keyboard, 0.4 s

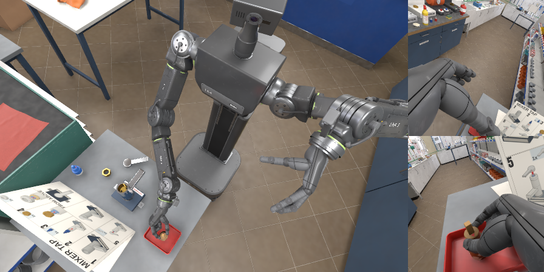R -58 986 69, 38 57 -73, -89 1 -46, 11, tips 12 23 105, 13 55 105, 5 37 55, -8 35 49, -18 34 44. L 181 420 126, -84 54 -4, -18 -21 96, 81, tips 13 10 103, 18 -89 104, 3 -89 105, -11 -90 102, -24 -88 86. Base. Camera 1049, 10 88 47, 99 -11 0

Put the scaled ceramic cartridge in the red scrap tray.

R> z3 thumb 0 -7 1 index -1 8 1
